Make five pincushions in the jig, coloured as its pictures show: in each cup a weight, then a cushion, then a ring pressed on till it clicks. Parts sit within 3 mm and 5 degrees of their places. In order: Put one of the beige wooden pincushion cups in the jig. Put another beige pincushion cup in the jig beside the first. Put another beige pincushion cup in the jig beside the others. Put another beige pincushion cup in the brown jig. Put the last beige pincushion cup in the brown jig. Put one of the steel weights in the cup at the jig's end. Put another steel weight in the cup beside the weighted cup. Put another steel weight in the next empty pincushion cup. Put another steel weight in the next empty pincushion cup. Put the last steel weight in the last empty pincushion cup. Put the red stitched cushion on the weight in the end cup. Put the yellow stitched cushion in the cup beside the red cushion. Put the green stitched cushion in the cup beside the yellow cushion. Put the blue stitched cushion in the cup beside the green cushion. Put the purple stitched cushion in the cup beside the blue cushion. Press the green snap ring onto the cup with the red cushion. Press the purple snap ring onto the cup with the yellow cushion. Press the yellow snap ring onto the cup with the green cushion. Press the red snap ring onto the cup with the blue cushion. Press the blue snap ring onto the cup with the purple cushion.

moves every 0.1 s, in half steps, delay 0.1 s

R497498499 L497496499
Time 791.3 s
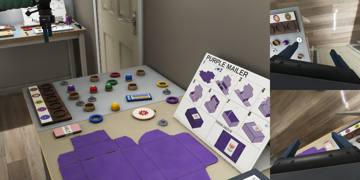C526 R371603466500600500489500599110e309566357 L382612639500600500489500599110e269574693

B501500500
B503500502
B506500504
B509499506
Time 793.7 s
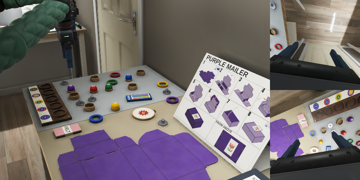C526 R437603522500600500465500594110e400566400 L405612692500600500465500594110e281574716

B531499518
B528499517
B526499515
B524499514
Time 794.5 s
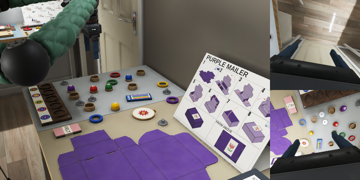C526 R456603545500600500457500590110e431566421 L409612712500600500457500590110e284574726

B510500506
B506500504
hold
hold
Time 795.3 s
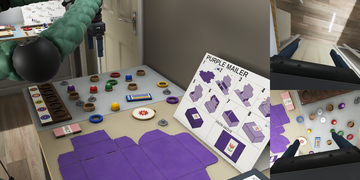C526 R458603549500600500456500590110e437566426 L409612716500600500455500589110e284574728

R520512524500500500460
R532522540500500500460
R544530552500500500468
R552540564
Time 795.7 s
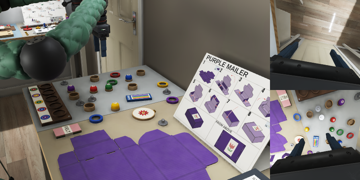C526 R464607556500600500456500590069e440567431 L410612716500600500455500589110e284574728

R557546570e533514584
R560552571e530518583
R561556573e529520590
R559560570
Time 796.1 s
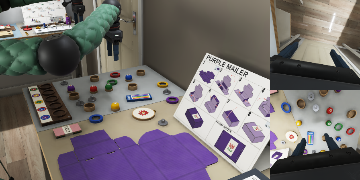C526 R476618571499600499455500590064e445570446 L410612716500600500455500590110e284574728

R556562569
R554570563
R553576561
R546584551
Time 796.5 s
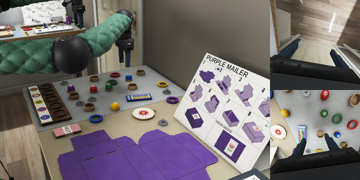C526 R487630584499600499455500590064e450575463 L410612716500600500455500590110e284574728

R538586544
R524578528
R513564514
R505542502
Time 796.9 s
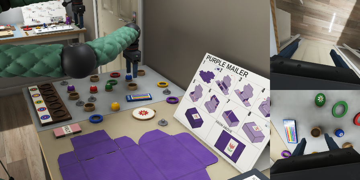C526 R495648594499600499455500590064e452584474 L410612716500600500455500590110e284574728

R502524499
R499508498
R497502499502500499500
hold
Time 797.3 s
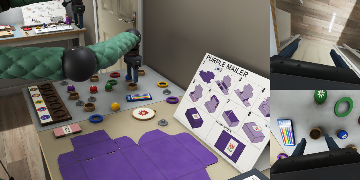C526 R496654595500600500455500590064e452587476 L410612716500600500455500590110e284574728

R499498498
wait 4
R498496496
R497494495
Re502498514
hold
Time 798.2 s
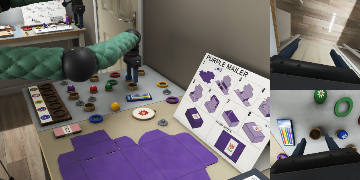C526 R496654594500600500455500590064e452588475 L410612716500600500455500590110e284574728

hold
hold
R499510498
R497522499
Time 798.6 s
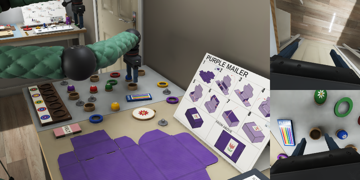C526 R496654594500600500455500590064e452586475 L410612716500600500455500590110e284574728

R497532499
R499534498
R499532498
R499522498
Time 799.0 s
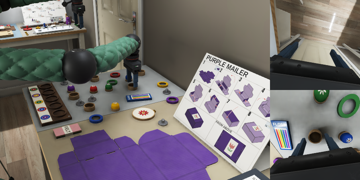C526 R496662594500600500456500590064e452589476 L410612716500600500455500590110e284574728

R498512496
R498504496
hold
R499498498500500500460
R499498498500500500460
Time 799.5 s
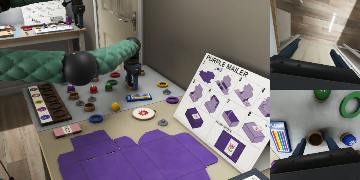C526 R496664594500600500455500590064e452591476 L410612716500600500455500590110e284574728

R499498498500500500460
R499496498500500500460
R499494498500500500490
R497482499502500499490
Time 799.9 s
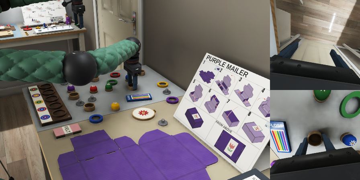C526 R496664595500600500455500590049e452591476 L410612716500600500455500590110e284574728

R495466498502500499490
R480448496
R461440496
R432448496
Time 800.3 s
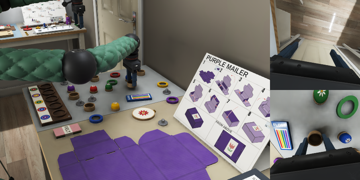C526 R494659595500600500455500590049e452589475 L410612716500600500455500590110e284574728

R406464497
R395482498
R391492498e500500500
R391498498e500500500
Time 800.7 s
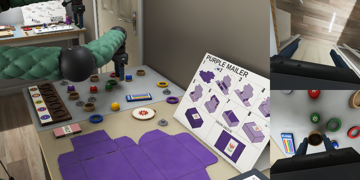C526 R477651595501600501455500589049e452585470 L409612716500600500455500590110e284574728

R391498498e501504506
R386498498e501504506
R391498498
R393500497
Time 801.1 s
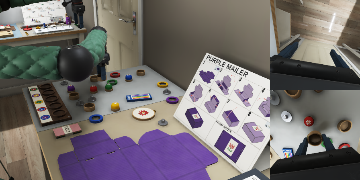C526 R454651594501600501455500590049e451584468 L410612716500600500455500590110e284574728

R391498498
R391498498 L498496496
R388498497
R390498496e503502536
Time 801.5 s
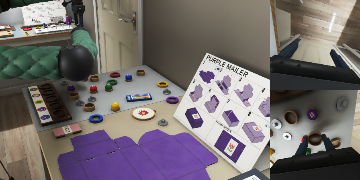C526 R434651594500600501456500590049e452585470 L410612716500600500455500590110e284575728

R393498497e503500540 Le513502499
R389498499
R390502496
R391496498
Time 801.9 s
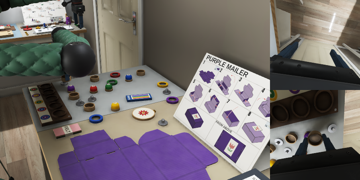C526 R408651594501600500455500590049e452584477 L409613716500600500455500590110e284575728

R393500497
R411510498e499512555
R435516497
R463518497
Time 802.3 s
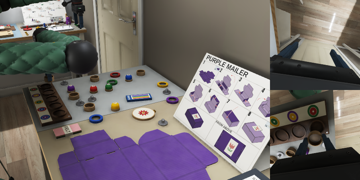C526 R387652594500600500455500590049e453585488 L409612716500600500455500590110e285575728

R486516498
R496508497
R499502498
hold
